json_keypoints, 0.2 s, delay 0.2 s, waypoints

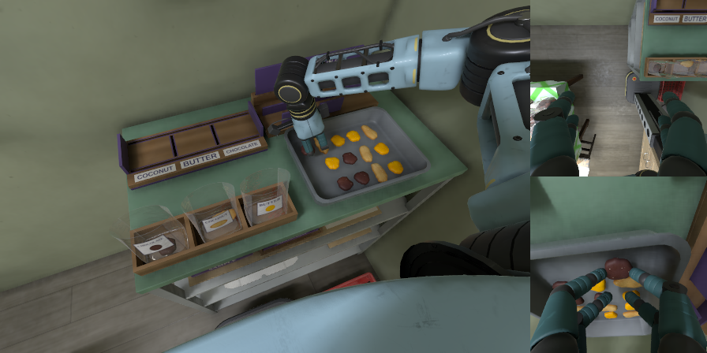R 475 -294 907, -5 -35 -94, 99 -14 0, 28, tips 18 -23 131, 19 22 131, -19 16 130, -19 -17 130. L 330 319 1221, 0 0 -100, 0 -100 0, 112, tips 19 66 131, 19 -66 131, -19 -66 131, -19 66 131. Base. Head -20 57. Camera 119 -23 1414, 50 -18 -84, -34 -94 0
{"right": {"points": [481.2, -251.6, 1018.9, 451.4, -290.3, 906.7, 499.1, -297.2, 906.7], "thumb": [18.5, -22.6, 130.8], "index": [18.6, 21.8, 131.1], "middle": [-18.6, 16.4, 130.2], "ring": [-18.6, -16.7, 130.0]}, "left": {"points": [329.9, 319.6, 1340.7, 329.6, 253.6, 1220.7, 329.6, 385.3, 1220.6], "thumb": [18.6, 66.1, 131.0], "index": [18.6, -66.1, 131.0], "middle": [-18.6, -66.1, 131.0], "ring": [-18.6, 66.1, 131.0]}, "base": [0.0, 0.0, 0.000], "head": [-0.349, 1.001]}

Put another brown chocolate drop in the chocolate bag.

{"right": {"points": [480.4, -250.0, 1053.9, 458.1, -289.7, 941.6, 491.3, -294.3, 941.7], "thumb": [18.5, -19.2, 130.0], "index": [18.6, 17.2, 130.5], "middle": [-18.6, 17.1, 130.8], "ring": [-18.6, -17.1, 130.8]}, "left": {"points": [329.6, 320.3, 1340.4, 329.4, 254.3, 1220.5, 329.5, 386.0, 1220.4]}, "base": [0.9, -0.1, 0.001]}
